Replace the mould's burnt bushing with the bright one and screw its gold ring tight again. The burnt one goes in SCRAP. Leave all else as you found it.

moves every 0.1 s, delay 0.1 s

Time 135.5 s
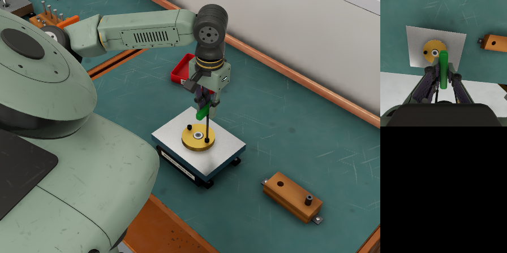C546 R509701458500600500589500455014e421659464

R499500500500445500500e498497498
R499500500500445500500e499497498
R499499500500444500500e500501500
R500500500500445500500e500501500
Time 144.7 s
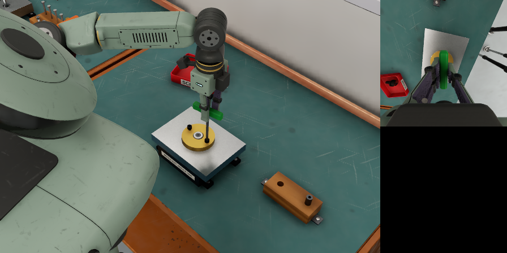C546 R509703458500600500429500430014e420659464

R499501500499555500500e508532518
R499501500499556500500e506523512
R499501500499556500500e504512506
R499501500500555500500e500503501
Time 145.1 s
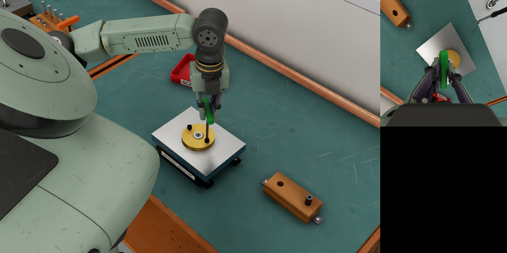C546 R509703458500600500400500504014e423668469

R499501500500555500500e499498499
R499501500500555500500e501502501
R499501500500556500500e500500500
R499501501500556500500e499496498
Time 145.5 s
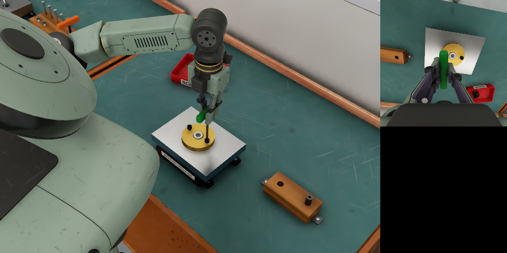C546 R508703458501600500434500575014e422668469

R500501501500556501500e500499500
R500501501500555501500e501499500
R500501501500556500500e500498499
R499501501500555500500e500502501
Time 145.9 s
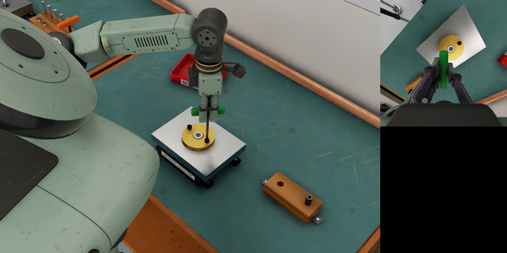C546 R508703458500600500500500600014e422668468

R500501501500556500500e501500500
R500501501500555500500e502502501
R500501500501556500500e501501501
R500501500501555500500e500496499
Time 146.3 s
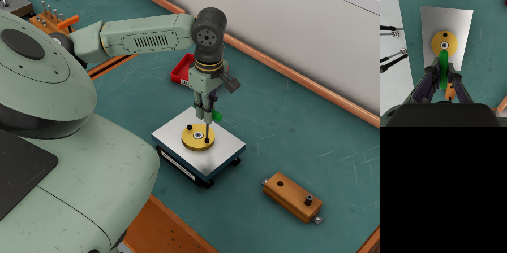C546 R508703458501600500580500561014e422668469

R500501501500556500500e501499500
R500501501500556500500e501501500
R501501500500556500500e500497499
R501501500501555500500e501499500
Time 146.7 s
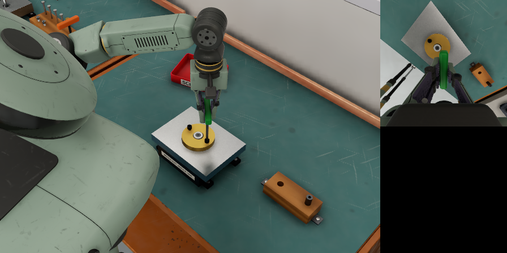C546 R508703458500600500598500482014e422668468

R501501500500555500500e501501501
R500501500500557500500e501502501
R500501500500552500500e502503502
R500497500500533500500
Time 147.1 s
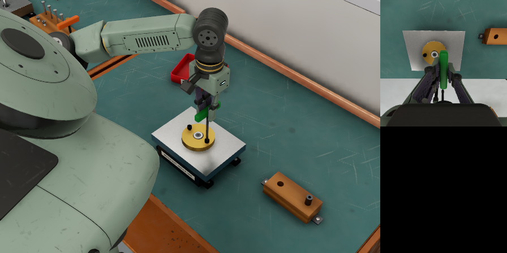C546 R509703458500600500557500418014e423668469

R500494500500509500500
R500494500500479500500e496484492
R500497500501456500500e492477488
R500499500500446500500
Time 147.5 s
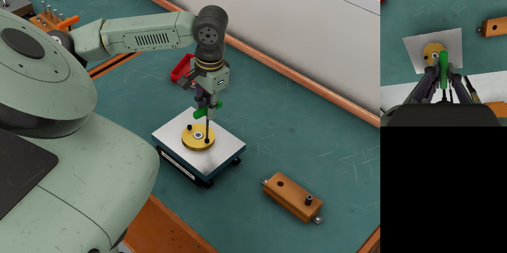C546 R509702458500600500572500431014e422664467

R499500500500444500500e494482489
R499499500500445500500e497491494
R500499500500445500500e498497498
R500500500500445500500e499498499
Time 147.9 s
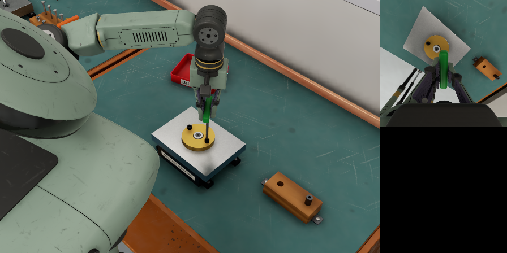C546 R508702458500600500600500496014e420659464

R499500500500445500500e499499499
R499500500500445500500e500503501
R500500500500445500500e501504502
R500500500500443501500e501498499
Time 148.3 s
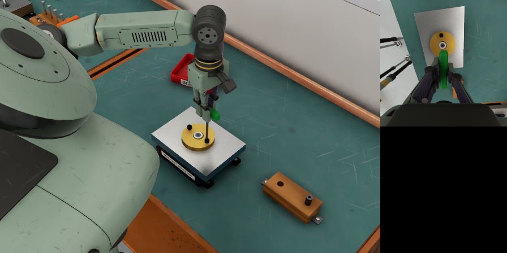C546 R508702458500600500564500577014e420659464

R500500499500444501500e500497499
R500499499500445500500e500500500
R500500500500445500500e500501500
R500500500500445500500e500501500
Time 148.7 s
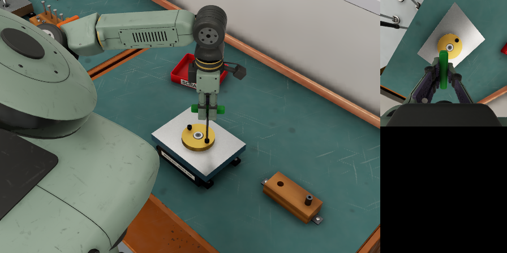C546 R508702458500600500488500599014e420659463

R500500499500443500500e501503502
R500499499500445501500e500497499
R500500500500445501500e500496498
R500500500500445500500e500500500
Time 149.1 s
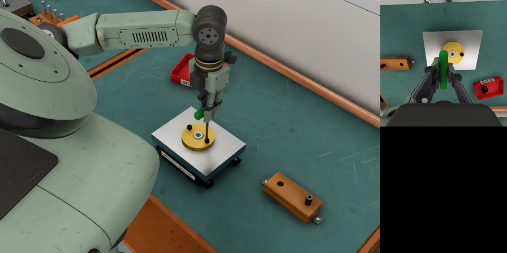C546 R508702458500600500425500567014e420658463

R500500500500444500500e501504502
R500499500500443500500e501501501
R501500500500443501500e501499500
R501500500500445501500e500494497
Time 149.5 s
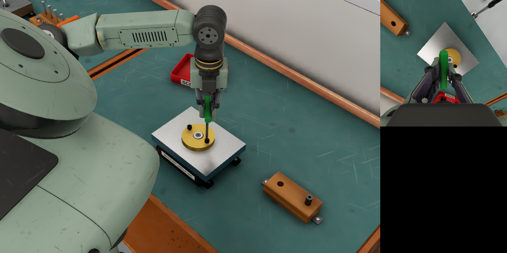C546 R508702458500600500402500481014e420658464

R501500500500444501500e501499500
R500499500501444500500e498494496
R500500500500448500500e497490493
R500502500500466500500e499497498
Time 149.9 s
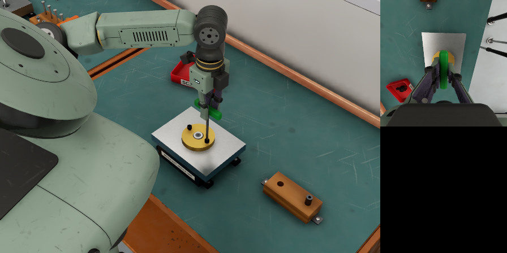C546 R509702458500600500446500416014e420655462

R500503501500488500500e501508505
R500505501
R500504500
R500502499
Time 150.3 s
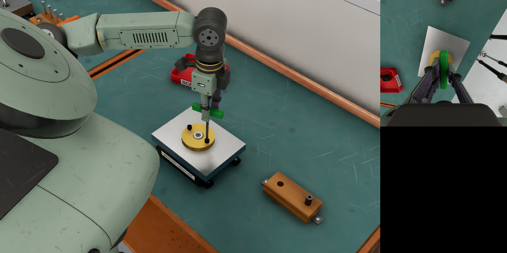C546 R509704458500600500455500411014e420658463

hold
R500501500
hold
R500501500500503500500
R500501500500522500500
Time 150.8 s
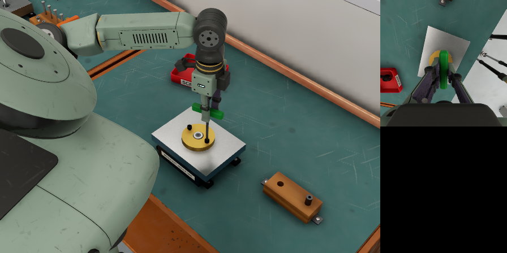C546 R509704458500600500454500411014e420658463

R500501500500542500500
R500501500499552500500e508529516
R499501500499553500500e505521511
R499501500500554500500e503512506
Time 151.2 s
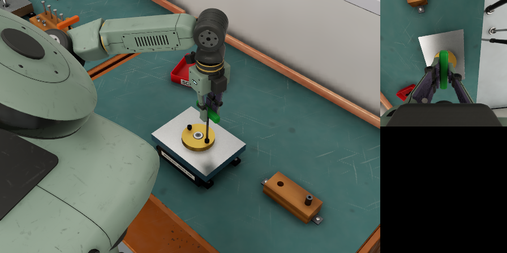C546 R509704458500600500408500461014e422667468

R499501500500552500500e499502501
R499501500500552500500e500502501
R499501500500552500500e499501500
R499501500500554500500e500501500
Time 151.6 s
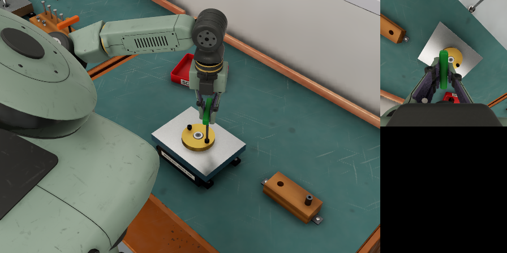C546 R508704458501600500404501526014e422668469

R499501501500553501500e500499500
R500501501500553501500e500497499
R500501501500554501500e500497499
R499501501500554500500e501502501
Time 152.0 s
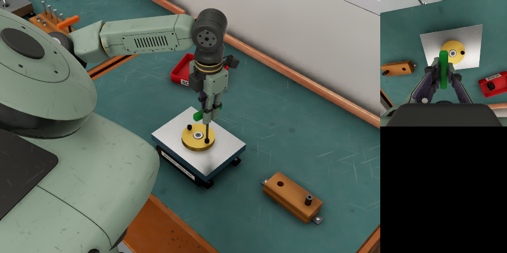C546 R508704458500600500459500591014e422667468

R499501501500553500500e500500500
R500501501500553500500e501500500
R500501501500552501500e500499500
R500501501501554500500e501499500
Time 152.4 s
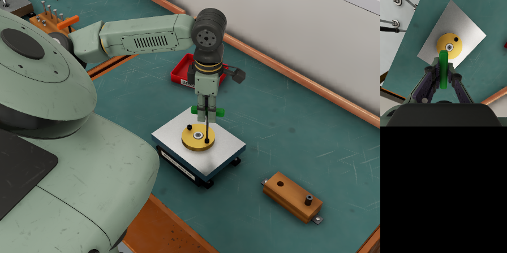C546 R508704458500600499535500594014e422668469

R500501501501553500500e501502501
R500501501501553500500e501499500
R500501501500553500500e500495498
R500501501500553500500e501499500
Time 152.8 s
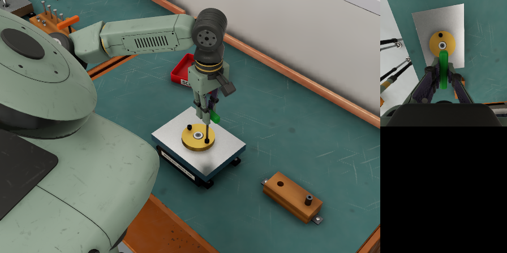C546 R508704458500600499591500542014e422668468

R500501501501551500500e500498499
R501500501501541500500e501498499
R500500501501529500500
R500500501501524500500e502504502
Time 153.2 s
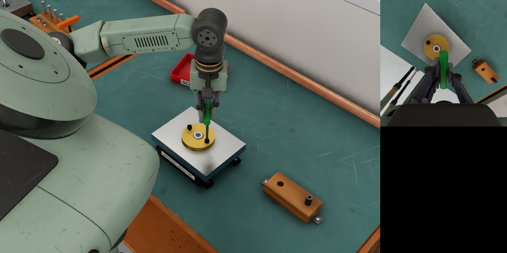C546 R509704458500600500599500488014e422668468

R500500501500523500500e499495498
R500500501500524500500
R500500500500525500500e501503502
R500500500500525500500e500495498
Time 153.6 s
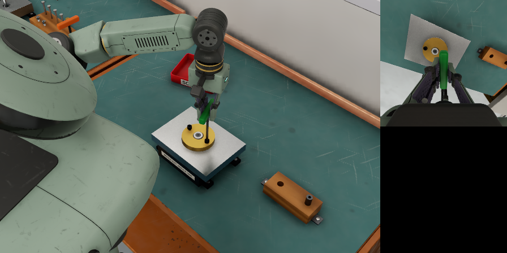C546 R509704458500600500588500453014e423668469

R500500500500525500500e499495498
R500500500500525500500
R500500501500524500500
R500500501500519500500e502504502
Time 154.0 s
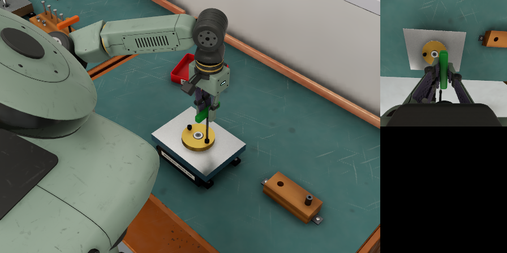C546 R509704458500600500569500427015e423669469

R500500500500514500500e499497498
R500500500500511500500e498494497
R500500500500511500500e499495498
R500500500500512500500
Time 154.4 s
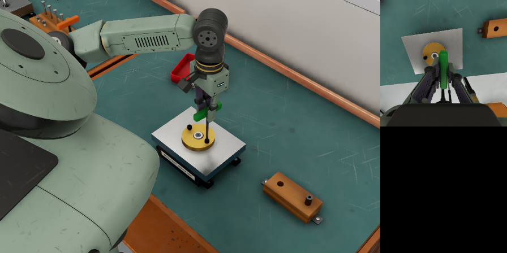C546 R509704458500600500558500418015e422666468

R500500500500512500500
R500500500500511500500
R500500500500511500500
R500500500500512500500
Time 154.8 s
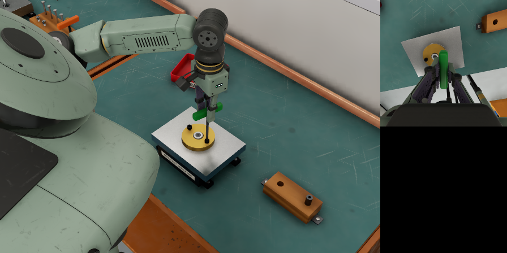C546 R509704458500600500548500413015e423668469

R500500501500512500500
R500501500500512500500
R500501500500512500500
R500501500500512500500
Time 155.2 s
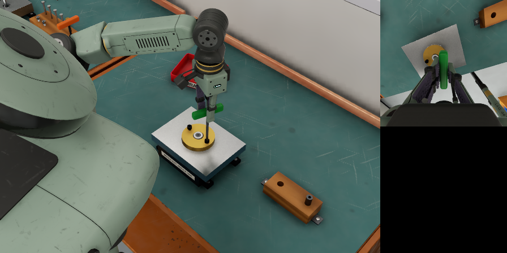C546 R509704458500600500538500408015e423670470

R500501501500512500500
R500501500500512500500
R500501500500512500500
R500500500500498500500
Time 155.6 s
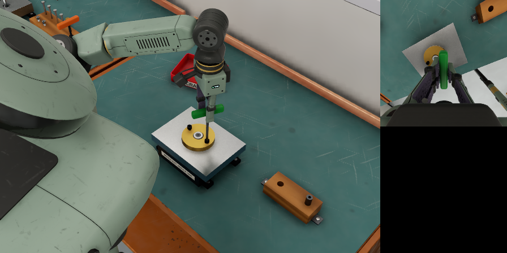C546 R509704458500600500528500404015e424671470

hold
R500500501500499500500
hold
hold
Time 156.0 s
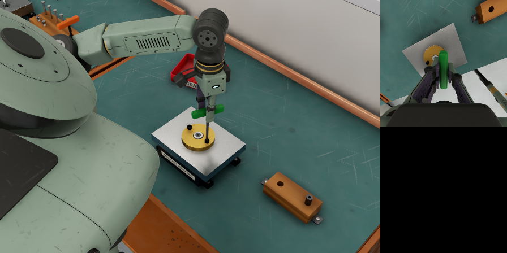C546 R509704458500600500532500405015e424671470

R500500500500494500500
R500499500500489500500
R500493500500491500500
R500487500500496500500
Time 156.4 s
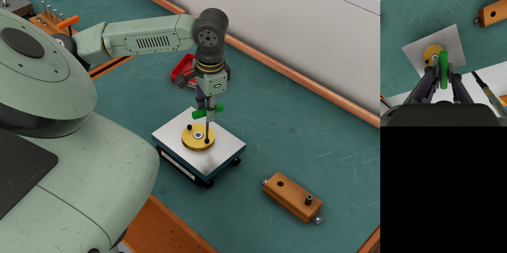C546 R509703458500600500542500409015e424669470

R499487501500494500500
R499492501500488500500
R498496502500477500500
R497498502500466500500e491480488
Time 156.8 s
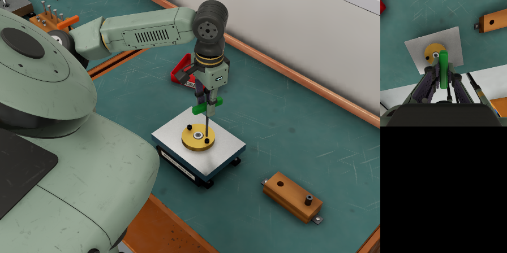C546 R508699459500600500558500419015e423665468

R497499503500456500500
R497499504500451500500e491483488
R496500504500448500500e493491492
R496500504500447500500e496498497
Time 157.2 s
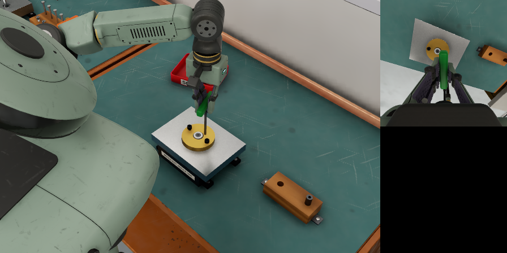C546 R507699460500600500597500475015e419658463

R496500504500447501500e496497497
R496500504500448501500e497498497
R496499503501448500500e497503500
R496499503501446500500e496501499
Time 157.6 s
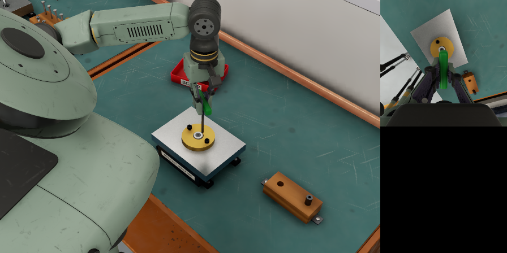C546 R505699462500600500587500550015e417658462

R496500504500446500500e496499498
R496500504500446500500e497499498
R496500504500448500500e497500498
R496500504500448501500e497501499
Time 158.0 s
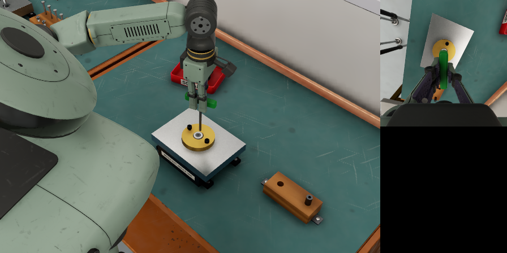C546 R504699463500600500535500594015e416657461

R497500504500447500500e498501499
R497500504500447500500e496497496
R496499503500447500500e496499498
R496499503500448500500e497504501
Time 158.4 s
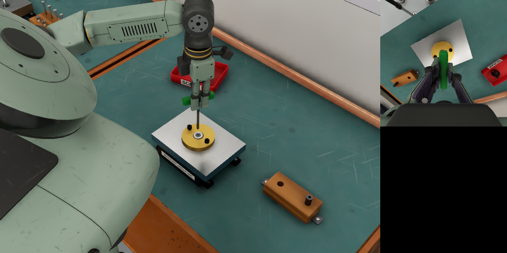C546 R502699465500600500450500587015e414657460

R496500504500447501500e497499498
R496500504500446501500e497500498
R496499504500447500500e496498497
R496500504500446500500e496500498
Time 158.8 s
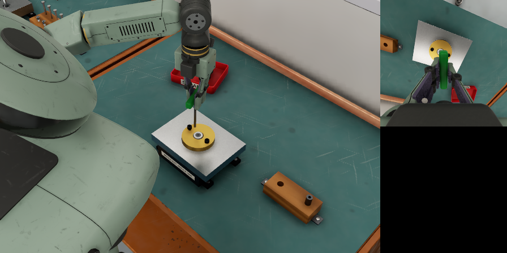C546 R500699467500600500404500527015e412657459

R496500504500446501500e497503500
R496500504500448501500e497501499
R496500504500446500500e497499498
R496500503500448500500e497499498
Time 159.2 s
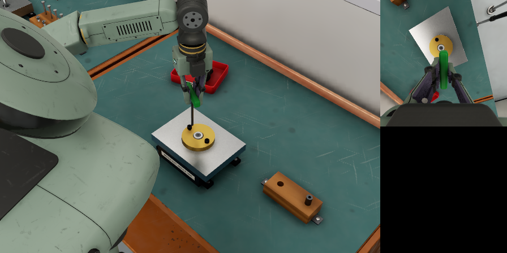C546 R498699468500600500413500450015e411657459

R497500503500450500500e497498497
R497499503500453501500
R497499503500463501500
R498499502500475500500
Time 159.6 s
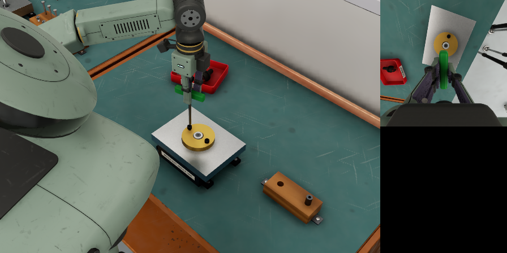C546 R497699470500600500462500408015e410653455

R500500501500488499500
R500500500500496500500
R500500500
hold
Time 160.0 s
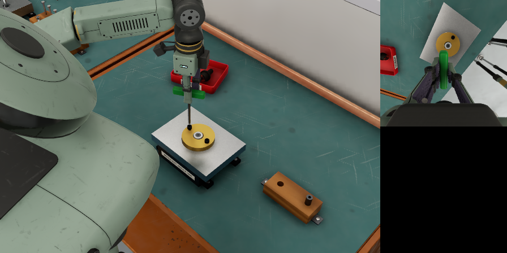C546 R497699470500600500472500404015e409651454

hold
R500501500
R500503500
R500504500
R500504500
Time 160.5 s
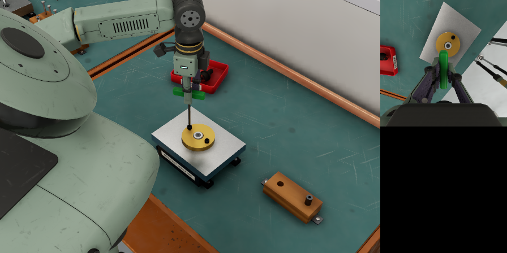C546 R497700470500600500472500404015e409652454

R500505500e499504502
R500505500e499504502
R500505499e499504502
R500505499
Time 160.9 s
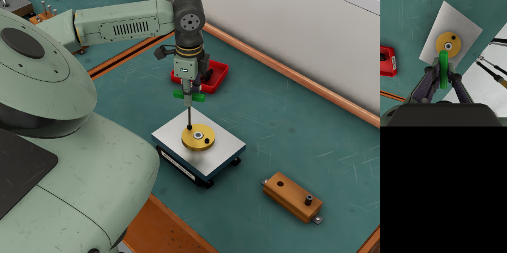C546 R497702470500600499472500404015e409653455

R500503500501500500500
hold
hold
R500501500500523500500
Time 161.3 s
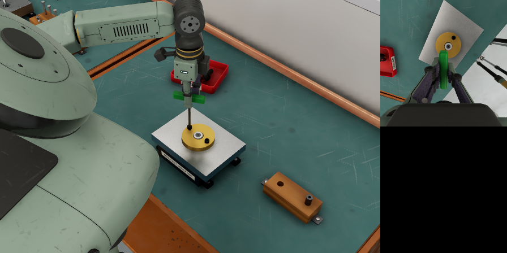C546 R497703470500600500472500404014e409653455

R500501500500545500500
R499501500500555500500
R499501500500557500500e505532519
R499501500500555500500e504527515
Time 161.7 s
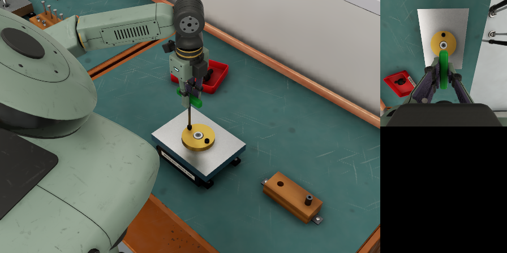C546 R497702469500600500415500447014e410664462

R499501500500556500500e502513507
R499501500500555500500e500503501
R499501501500555500500e499499499
R499501501500556500500e500498499
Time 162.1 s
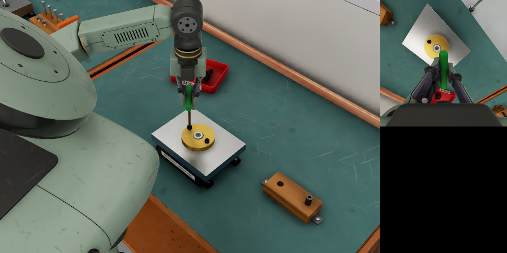C546 R497703469501600500403501526014e410668463

R499501501500555500500e500498499
R499501500500554500500e501502501
R500501501500555500500e501499500
R500501501500556501500e500496499
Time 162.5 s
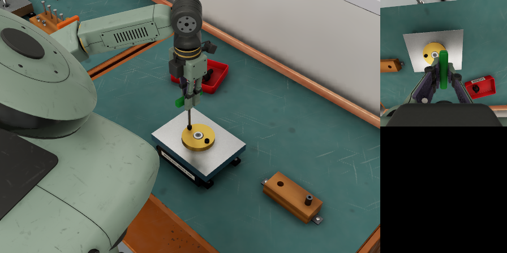C546 R497703470501600499452501588014e410668463

R500501501501555500500e501499500
R499501500501556500500e500500500
R500501501500555500500e501501501
R500501501500555500500e501501501
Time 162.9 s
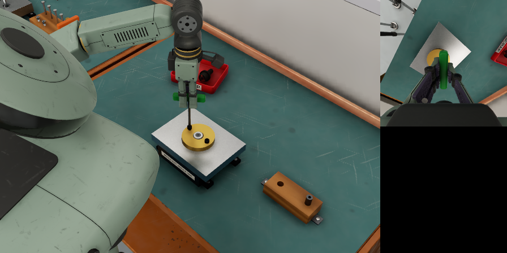C546 R497703470501600500531500595014e410668463

R500501501500556500500e501499500
R500501501501555500500e500498499
R500501500501556500500e500498499
R500501501501556500500e500498499
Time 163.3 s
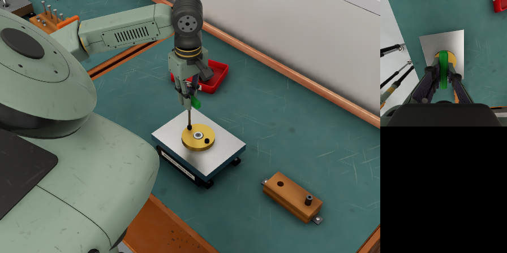C546 R497703470500600500591500542014e410667463

R500501501501555500500e502502502
R500501501500555500500e500499500
R501501500501555500500e501500501
R500501500501555500500e501501501
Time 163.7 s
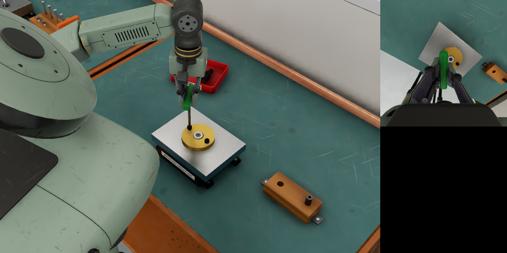C546 R497703470500600499593499463014e411668464

R500501500501553500500e502501501
R500497500500534500500
R500494500501509500500e500493497
R500494500501479501500
